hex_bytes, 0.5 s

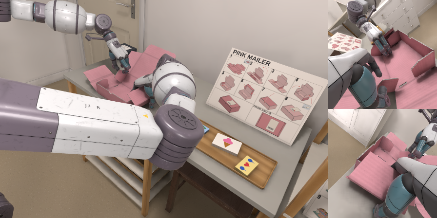R -41 617 868, 4 100 4, -78 0 63, 68, tips 21 13 153, 30 102 155, 6 102 154. L -175 568 1052, 13 99 1, -75 9 65, 16, tips 24 -32 133, 26 -82 135, 8 -54 92. Base. Camera 641, 5 60 80, 100 -9 0

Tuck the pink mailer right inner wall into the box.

80080080080080080065780080080080981080D8008008008038018BE800800800DC98087F38078007E48058007FA80C800800800
